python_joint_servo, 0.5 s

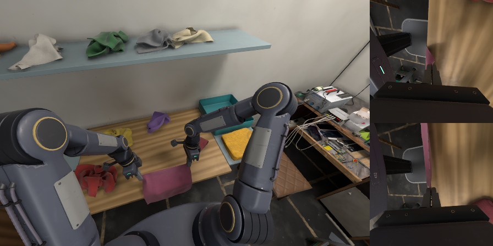R joints 17 40 28 115 -33 51 127, 356 -132 907, -25 17 -95, 97 1 -26, 2. L joints -26 40 -23 114 9 45 92, 357 118 907, -26 -17 -95, 97 0 -26, 2. Torso joints 559. Base. Camera 50 -23 1573, 65 -19 -73, -28 -96 0
right.servo_j([0.295, 0.697, 0.488, 2.000, -0.575, 0.889, 2.221])
right.gripper.move(0.002)
left.servo_j([-0.446, 0.695, -0.399, 1.990, 0.159, 0.781, 1.604])
left.gripper.move(0.002)
torso.move(0.559)
base.move(0.000, 0.000, 0.000)

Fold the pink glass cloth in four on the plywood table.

right.servo_j([0.267, 0.840, 0.440, 1.794, -0.621, 0.905, 2.171])
right.gripper.move(0.000)
left.servo_j([-0.368, 0.840, -0.375, 1.793, 0.181, 0.778, 1.564])
left.gripper.move(0.000)
